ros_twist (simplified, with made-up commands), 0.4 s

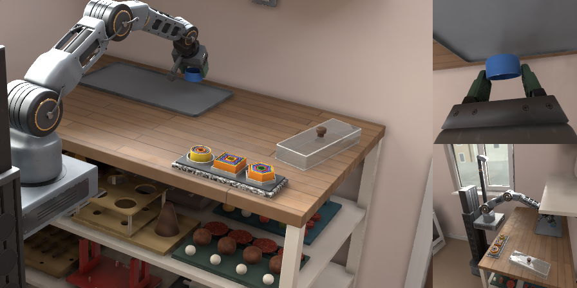R 767 -25 88, 61 9 -79, -14 99 1, 59. Base. Camera -1087 -1094 827, 80 42 -42, 49 -87 7

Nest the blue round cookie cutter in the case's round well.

twist: {linear: {x: -0.196, y: -0.129, z: 0.034}, angular: {x: -0.01, y: 0.01, z: -0.03}}
gripper: {position: 0.054}
cmd_vel: {linear: {x: 0.000, y: 0.000}, angular: {z: 0.000}}
